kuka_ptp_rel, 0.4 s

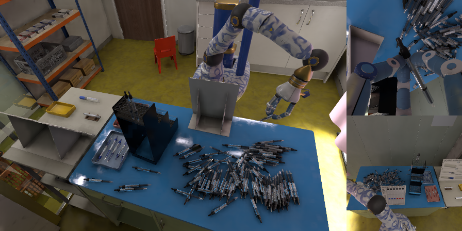R joints -44 28 20 82 -30 82 65, 392 350 209, 25 -29 -92, 97 11 23, 7, tips 0 -7 147, 15 10 147, -8 3 146. Torso joints 465. Base. Camera 1076 251 858, -60 -33 -73, -41 91 -7

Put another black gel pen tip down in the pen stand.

PTP_REL {A1 3.63, A2 -2.55, A3 0.55, A4 -2.58, A5 -11.46, A6 8.02, A7 -34.70}
GRIP(0.3)
